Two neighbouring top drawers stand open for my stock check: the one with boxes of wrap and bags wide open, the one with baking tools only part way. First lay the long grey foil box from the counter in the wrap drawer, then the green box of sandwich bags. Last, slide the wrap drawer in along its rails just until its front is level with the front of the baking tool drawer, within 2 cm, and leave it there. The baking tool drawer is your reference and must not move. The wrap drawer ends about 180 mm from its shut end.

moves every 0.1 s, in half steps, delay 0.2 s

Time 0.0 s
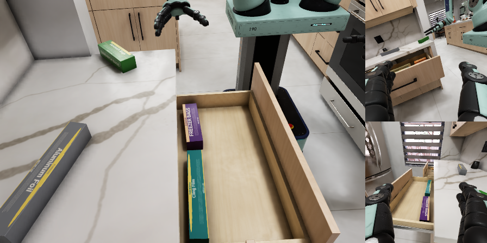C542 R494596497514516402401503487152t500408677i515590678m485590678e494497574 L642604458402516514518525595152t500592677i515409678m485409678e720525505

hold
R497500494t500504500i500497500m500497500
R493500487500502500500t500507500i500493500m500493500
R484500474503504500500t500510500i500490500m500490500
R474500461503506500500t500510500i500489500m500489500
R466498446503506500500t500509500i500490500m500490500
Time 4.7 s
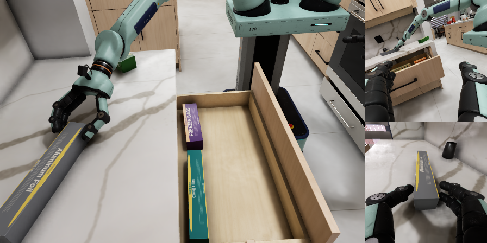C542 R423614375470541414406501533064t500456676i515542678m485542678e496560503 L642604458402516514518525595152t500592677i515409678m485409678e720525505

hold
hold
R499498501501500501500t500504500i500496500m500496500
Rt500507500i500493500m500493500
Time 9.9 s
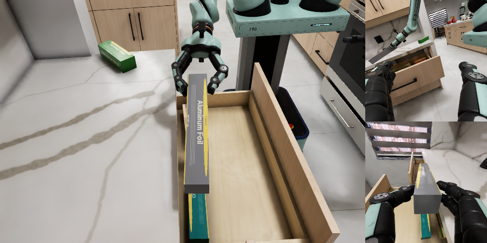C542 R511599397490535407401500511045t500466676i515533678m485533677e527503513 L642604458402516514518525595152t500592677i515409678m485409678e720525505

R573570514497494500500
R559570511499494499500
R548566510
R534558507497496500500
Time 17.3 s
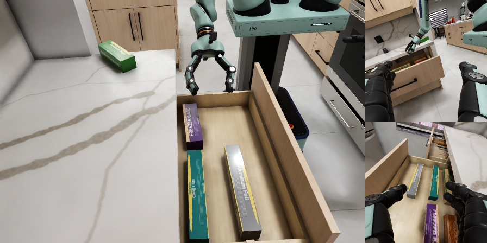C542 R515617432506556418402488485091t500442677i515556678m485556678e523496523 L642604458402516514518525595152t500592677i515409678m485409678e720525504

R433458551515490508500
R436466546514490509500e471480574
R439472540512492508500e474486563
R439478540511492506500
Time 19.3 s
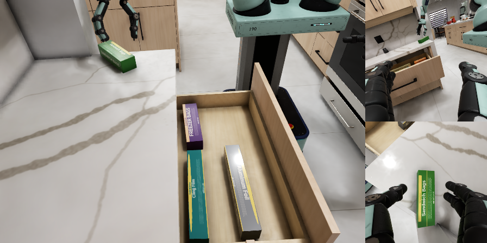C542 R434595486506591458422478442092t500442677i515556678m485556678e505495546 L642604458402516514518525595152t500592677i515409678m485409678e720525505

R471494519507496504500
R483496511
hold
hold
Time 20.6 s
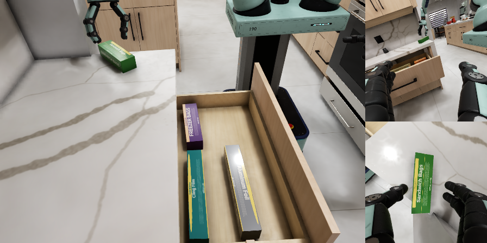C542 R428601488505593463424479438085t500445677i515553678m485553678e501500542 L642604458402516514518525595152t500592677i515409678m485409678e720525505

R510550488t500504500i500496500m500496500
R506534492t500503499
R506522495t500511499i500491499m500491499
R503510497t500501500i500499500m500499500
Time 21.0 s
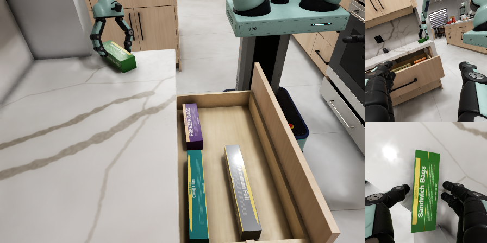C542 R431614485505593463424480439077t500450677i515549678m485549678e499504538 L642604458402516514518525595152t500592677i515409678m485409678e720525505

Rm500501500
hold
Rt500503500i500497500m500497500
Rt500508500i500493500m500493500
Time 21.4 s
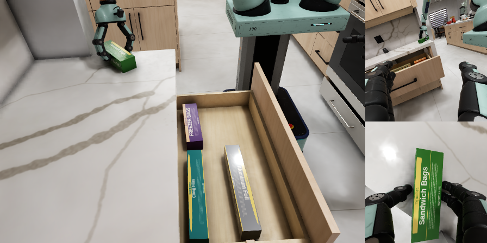C542 R431616485504593463424479439072t500452677i515547678m485547678e499504538 L642604458402516514518525595152t500592677i515409678m485409678e720525505

Rt500511500i500490500m500489500
Rt500511500i500489500m500488500
Rt500501500i500499500m500499500
Rt500511497i500492498m500494498
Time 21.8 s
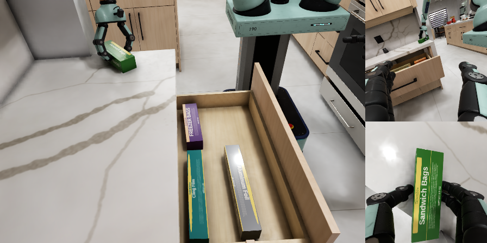C542 R431615485504593463424479439058t500459677i515540679m485539679e499504538 L642604458402516514518525595152t500592677i515409678m485409678e720525505

Rt500522493i500484496m500486496
Rt500530490i500477494m500479494
hold
Rt500530491i500475494m500477495
hold
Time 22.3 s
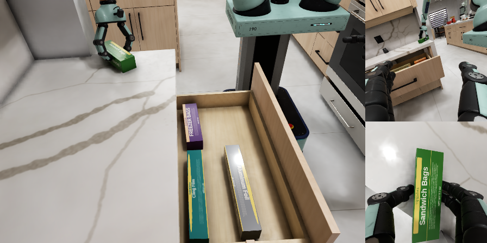C542 R431616485504593463424479439054t500462676i515539678m485537677e499504538 L642604458402516514518525595152t500592677i515409678m485409678e720525505

hold
R507494496
R519488491
R536478486501502501500e530474500
R550470481501504501500e539464504
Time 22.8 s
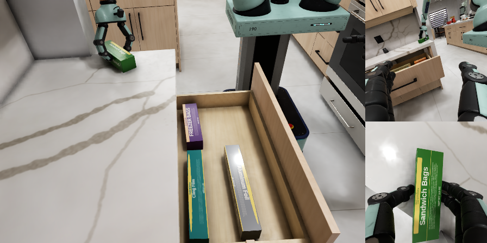C542 R432615484504593463424479439052t500462676i515538678m485536678e500503538 L642604458402516514518525595152t500592677i515409678m485409678e720525505

R565466473500506500500e546458511
R577464469500508500500
R590468462500512500500
R596476459500516500500
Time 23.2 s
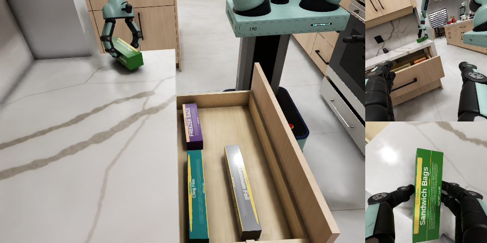C542 R444609479502593463422479441052t500463676i515538678m485536678e509494541 L642604458402516514518525595152t500592677i515409678m485409678e720525505

R598488458501518499500
R592498461501520499500
R589504463500520500500
R588504465500520500500
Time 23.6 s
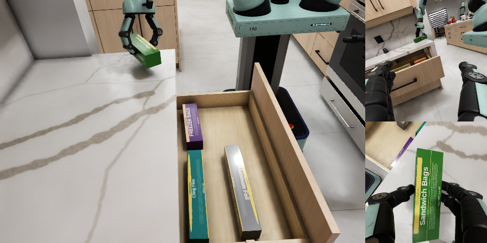C542 R464605471498593463415479451052t500463676i515538678m485536678e520486544 L642604458402516514518525595152t500592677i515409678m485409678e720525505

R585504465501518499500
R582504465501518499500
R578506466501518499500
R580506466500520500500
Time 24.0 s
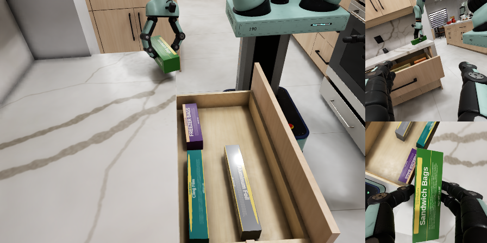C542 R482606464493593464409479464052t500463676i515538678m485536678e529483542 L642604458402516514518525595152t500592677i515409678m485409678e720525505

R585508465500520500500
R590514462500520500500
R592526461500522500500
R590542462501520501500
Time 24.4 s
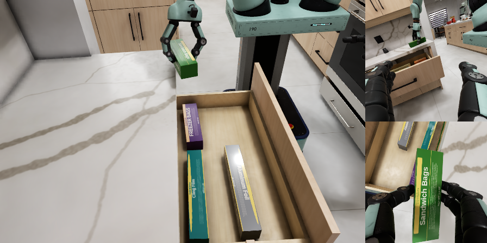C542 R500608456488593465405479478052t500463676i515538678m485536678e544482535 L642604458402516514518525595152t500592677i515409678m485409678e720525505

R585556465500518500500
R572570469500514500500
R559582475500510500500
R546592482500506500500
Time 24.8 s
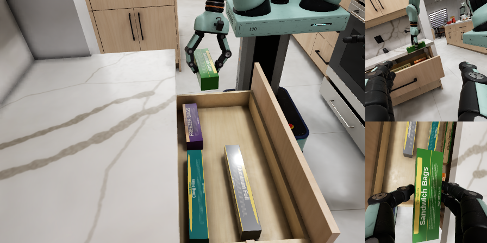C542 R519618448482593468403479492052t500463676i515538678m485536678e561488521 L642604458402516514518525595152t500592677i515409678m485409678e720525505

R534600487499504499500
R523604489
R519604491
R517602492
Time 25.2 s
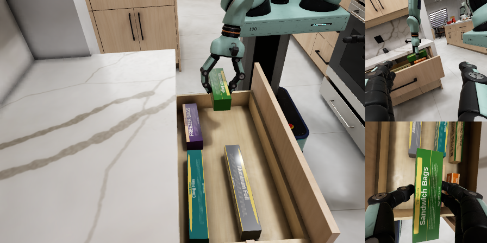C542 R528638445481593469402479497052t500463676i515538678m485536678e563500507 L642604458402516514518525595152t500592677i515409678m485409678e720525505

R516598493
R513586496
R510572496
R509552497
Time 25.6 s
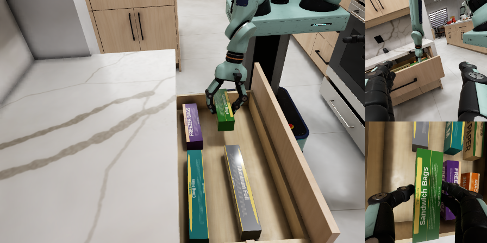C542 R532660443481593469402479497052t500463676i515538678m485536678e559515495 L642604458402516514518525595152t500592677i515409678m485409678e720525505

R506534497
R503518497
R500508500
hold
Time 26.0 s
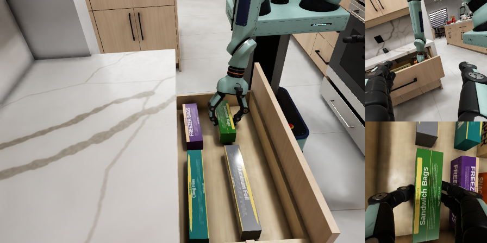C542 R533670442481593469402479497052t500463676i515538678m485536678e556522491 L642604458402516514518525595152t500592677i515409678m485409678e720525505

hold
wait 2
R500502500
R500506500
R500510500
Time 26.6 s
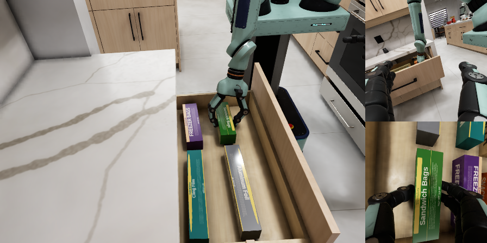C542 R533671442481593469402479496052t500463676i515538678m485536678e556522491 L642604458402516514518525595152t500592677i515409678m485409678e720525505

R500510500
R499510501
R499510501
R500512500
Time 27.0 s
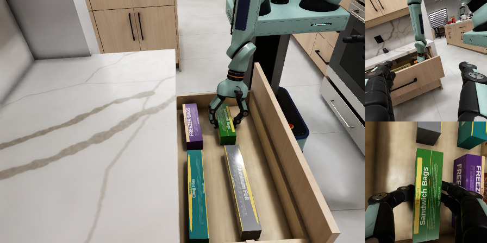C542 R533673442481593469402479496052t500463676i515538678m485536678e555524490 L642604458402516514518525595152t500592677i515409678m485409678e720525505

R500500500
hold
R500500500
hold
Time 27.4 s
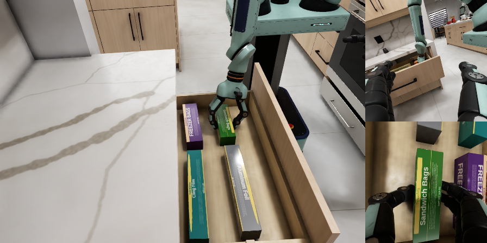C542 R533674442481593469402479496052t500463676i515538678m485536678e555524489 L642604458402516514518525595152t500592677i515409678m485409678e720525505

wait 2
Rt500526492i500479495m500481495
Rt500512497i500490498m500491498
Rt500499500i500500501m500500501
Ri500501500m500501500
hold
Rt500500499i500500499m500500499
Rt500499500i500501500m500501500
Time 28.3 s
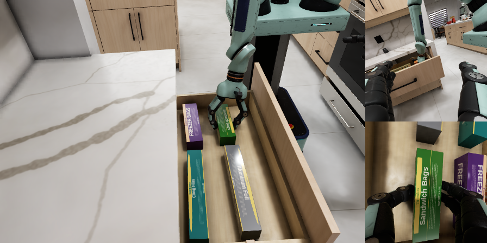C542 R533674442481593469402479496057t500460676i515541678m485539678e555524489 L642604458402516514518525595152t500592677i515409678m485409678e720525505

Rt500497500i500503500m500503500
Rt500498500i500502500m500502500
R500492500t500495500i500504500m500505500
R501482501t500494500i500505500m500506500
R503464503i500504500
R503448506i500502500
R506428503
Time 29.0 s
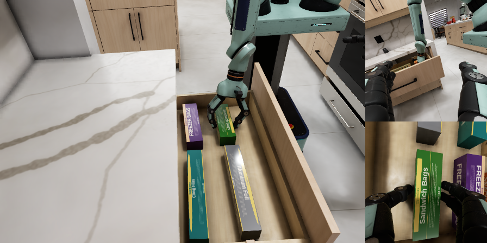C542 R533671443481593469402479496068t500454676i515545678m485544678e556521491 L642604458402516514518525595152t500592677i515409678m485409678e720525505

R508412503499500499500t500499501
R517402501497500494500
R523398495496500490500
R531400490495500488500
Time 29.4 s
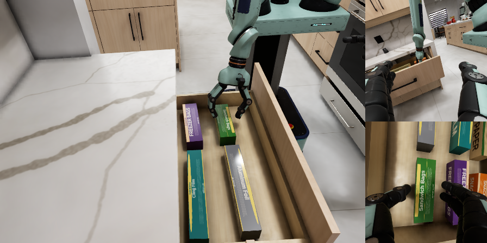C542 R535655443483593467402480496072t500452676i515546678m485546678e560507501 L642604458402516514518525595152t500592677i515409678m485409678e720525505

R539400489495500488500
R549406488496500487500
R560416485496500487500
R576440481495500488500
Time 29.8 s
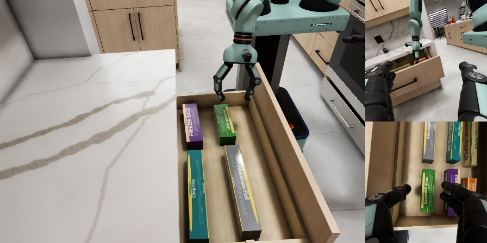C542 R542633441491593464401489497072t500452677i515546678m485546678e563493515 L642604458402516514518525595152t500592677i515409678m485409678e720525504

R590468479495500488500
R586510480496500493500
R568550485497500494500
R544568492
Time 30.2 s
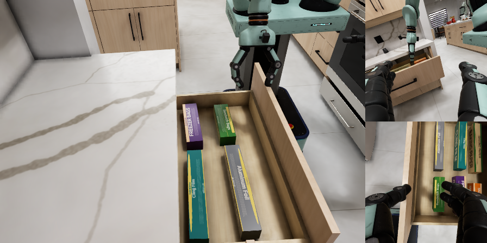C542 R560623438499592460400497497072t500452677i515546678m485546678e571490519 L642604458402516514518525595152t500592677i515409678m485409678e720525505

R520564495
R507548499
R503532500
R500518500
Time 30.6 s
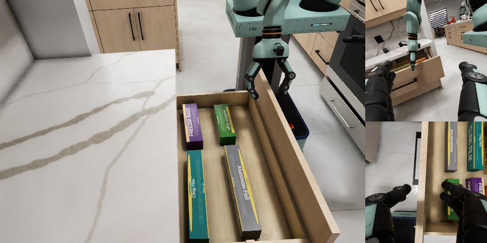C542 R568636436500592460400499497072t500452677i515546678m485546678e569497510 L642604458402516514518525595152t500592677i515409678m485409678e720525505

hold
hold
hold
R493500501
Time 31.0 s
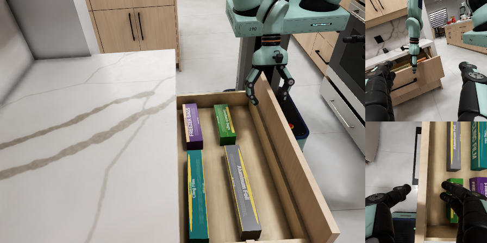C542 R568639436500592460400499497072t500452677i515546678m485546678e567498509 L642604458402516514518525595152t500592677i515409678m485409678e720525505

R483500499
R472498499
R465498500
R453500500
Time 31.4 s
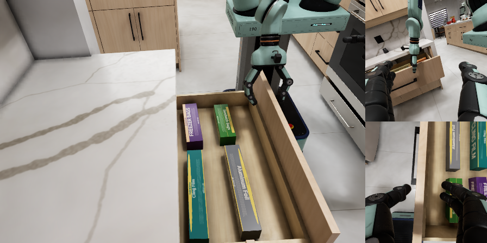C542 R566639436500591460400499497072t500452677i515546678m485546678e564498509 L642604458402516514518525595152t500592677i515409678m485409678e720525505

R445502500
R427502497t500507499
R407502497t500516499
R391502498t500522500
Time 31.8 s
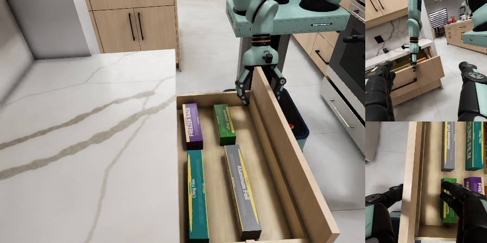C542 R558639436501592460400500496087t500437677i515546678m485546678e555499509 L643604458402516514517525595152t500592677i515409678m485409678e720525505

R390502499t500526499
R395500499t500527499
R402500498t500528498
R411500498t500526498
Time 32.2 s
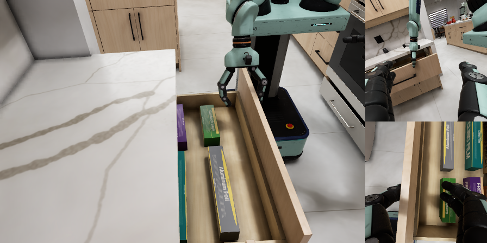C542 R540639435501592460400500497083t500441676i515546678m485546678e541500510 L642604458402516514518525595152t500592677i515409678m485409678e719525504

R419500499t500525497
R431500499
R442500499t500520497
R456500500
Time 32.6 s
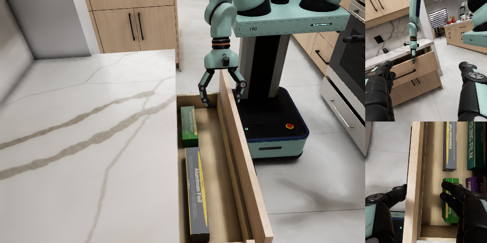C542 R525639435501592460400500497071t500453677i515546678m485546678e532502512 L642604458402516514518525595152t500592677i515409678m485409678e720525505

R465498500t500515497
Rt500513497
Rt500512497
Rt500511498
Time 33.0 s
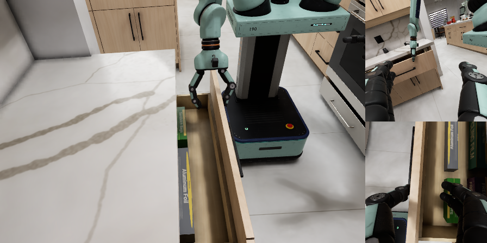C542 R519639434501592460400500497067t500457677i515546678m485546678e529503512 L642604458402516514518525595152t500592677i515409678m485409678e720525505

Rt500510498
R490498501t500510498
R499494501t500509498
R511486500t500508498
R524464502t500507499
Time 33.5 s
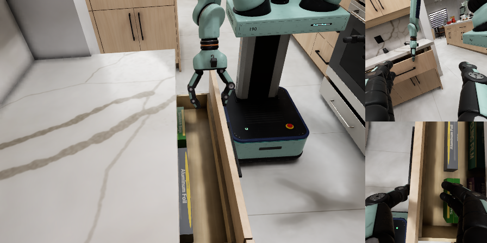C542 R519639434501592460400499497067t500457676i515546678m485546678e529502512 L642604458402516514518525595152t500592677i515409678m485409678e720525505

R532442503i500499500m500499500
R531422504t500493501i500503500m500503500
R530408505t500484502i500506500m500506500e549448547
R536404513t500480501i500510500m500510500e540446561
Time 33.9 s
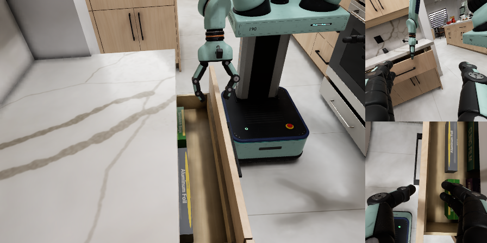C542 R524628435500591459400499497061t500463675i515546678m485546678e538495517 L642604458402516514518525595152t500592677i515409678m485409678e720525504

R547408521t500482501i500511500m500511500e535448566
R549422523t500485500i500512500m500512500e533456559
R542436521t500487500i500512500m500512500e532466549
R531456515t500488500i500512500m500512500e526478536
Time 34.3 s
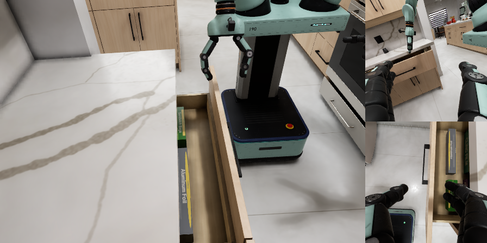C542 R533608439500591459400499497095t500440677i515558678m485558678e545484531 L642604458402516514518525595152t500592677i515409678m485409678e720525505

R521472511e516486523
R513486505e510494510
R504496502e504498502
Re501500499
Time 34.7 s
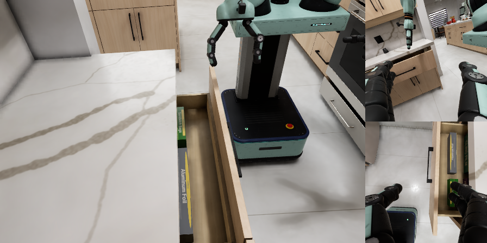C542 R538601441500591459400499497118t500429677i515569678m485569678e548480537 L642604458402516514518525595152t500592677i515409678m485409678e720525505

Rm500501500
hold
hold
hold
